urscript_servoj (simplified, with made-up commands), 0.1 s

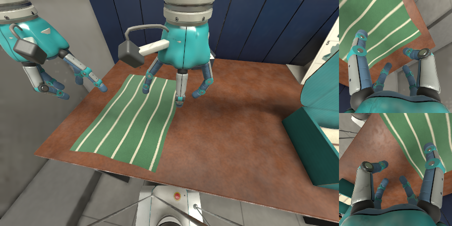R joints 66 22 -70 107 69 -96 100, 341 -22 184, 1 0 -100, 100 -10 1, 38, tips 0 -30 123, 76 0 122, 0 22 123, -33 0 123. L joints 72 62 -85 121 -101 73 -110, 369 233 178, -1 0 -100, -100 10 1, 38, tips 0 30 123, 75 0 122, 0 -21 123, -33 0 123. Torso joints 565. Base. Head 0 52. Camera 153 1 352, 61 0 -79, 0 -100 0
right: servoj([1.1588, 0.3791, -1.2259, 1.8639, 1.2049, -1.6694, 1.7367])
right: rq_move(178)
right: set_thumb([0.000, -0.030, 0.123])
right: set_index([0.076, 0.000, 0.122])
right: set_middle([0.000, 0.022, 0.123])
right: set_ring([-0.033, 0.000, 0.123])
left: servoj([1.2500, 1.0743, -1.4873, 2.1128, -1.7633, 1.2779, -1.9230])
left: rq_move(178)
left: set_thumb([0.000, 0.030, 0.123])
left: set_index([0.075, 0.000, 0.122])
left: set_middle([0.000, -0.021, 0.123])
left: set_ring([-0.033, 0.000, 0.123])
set_torso([0.565])
set_base([0.000, 0.000, 0.0000])
set_head([0.0011, 0.9080])

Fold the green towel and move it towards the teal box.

right: servoj([1.1602, 0.3759, -1.2264, 1.8532, 1.2053, -1.6674, 1.7307])
right: set_ring([-0.033, 0.000, 0.124])
left: servoj([1.2489, 1.0729, -1.4872, 2.1043, -1.7609, 1.2756, -1.9314])
left: rq_move(179)
left: set_middle([0.000, -0.021, 0.122])
left: set_ring([-0.033, 0.000, 0.124])
set_base([0.000, 0.001, -0.0126])
